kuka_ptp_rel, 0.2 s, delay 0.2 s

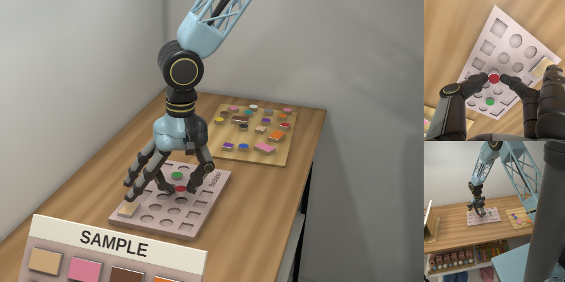R joints -4 46 8 101 -10 34 2, 725 124 56, 0 0 -100, 96 29 0, 24, tips 0 -25 176, 30 112 168, 0 22 178, -30 110 168. Torso joints 533. Camera 584 1146 694, 7 -89 -46, -100 -9 3

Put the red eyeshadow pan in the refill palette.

PTP_REL {A1 0.03, A2 0.88, A3 -0.05, A4 -0.22, A5 -0.27, A6 -0.67, A7 -0.35}
GRIP(8.7)
SET_thumb({thumb_x 0.0, thumb_y -1.3, thumb_z 0.1})
SET_middle({middle_x 0.0, middle_y 1.7, middle_z -0.1})
